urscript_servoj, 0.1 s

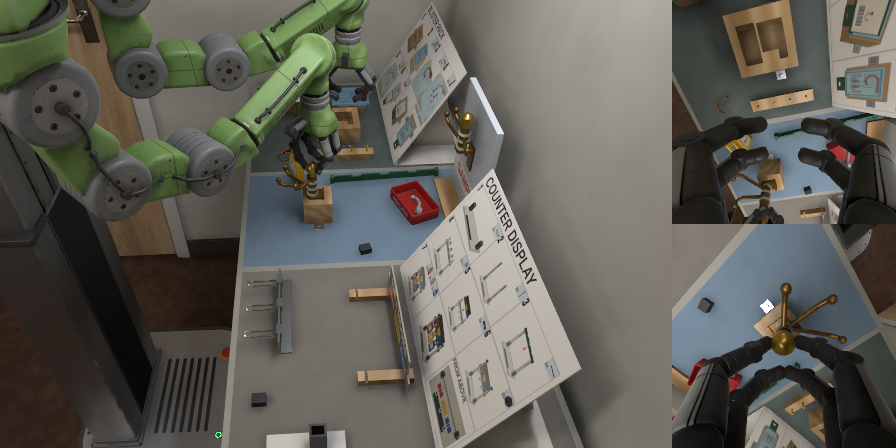R joints -46 15 42 56 121 147 24, 427 166 146, 0 0 -100, -80 60 0, 21, tips 18 -19 146, 18 18 146, -18 6 142, -18 -5 142. L joints 23 -1 69 46 63 -151 -152, 507 377 181, 0 0 -100, 98 -21 0, 32, tips 18 24 130, 18 -24 130, -18 -24 131, -18 24 130. Torso joints 733. Base. Camera 423 -817 887, 3 72 -69, 100 -5 0
servoj([-0.8097, 0.2572, 0.7374, 0.9695, 2.1062, 2.5674, 0.4149]) # right
rq_move(213) # right
set_thumb([0.018, -0.019, 0.146]) # right
set_index([0.018, 0.018, 0.146]) # right
set_middle([-0.018, 0.006, 0.142]) # right
set_ring([-0.018, -0.005, 0.142]) # right
servoj([0.3956, -0.0167, 1.2085, 0.8008, 1.0960, -2.6383, -2.6534]) # left
rq_move(189) # left
set_thumb([0.018, 0.024, 0.130]) # left
set_index([0.018, -0.024, 0.130]) # left
set_middle([-0.018, -0.024, 0.131]) # left
set_ring([-0.018, 0.024, 0.130]) # left
set_torso([0.733])
set_base([0.000, 0.000, 0.0000])

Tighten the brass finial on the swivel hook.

servoj([-0.7933, 0.2860, 0.6480, 1.0582, 2.0486, 2.6359, 0.8653]) # right
rq_move(242) # right
set_thumb([0.018, -0.003, 0.140]) # right
set_index([0.018, -0.007, 0.136]) # right
set_middle([-0.018, -0.003, 0.137]) # right
set_ring([-0.018, 0.005, 0.137]) # right
servoj([0.3954, -0.0174, 1.2099, 0.8001, 1.0967, -2.6393, -2.6524]) # left
rq_move(190) # left
set_thumb([0.018, 0.025, 0.130]) # left
set_index([0.018, -0.025, 0.131]) # left
set_middle([-0.018, -0.024, 0.130]) # left
set_ring([-0.018, 0.023, 0.131]) # left
set_base([0.000, 0.000, 0.0001])
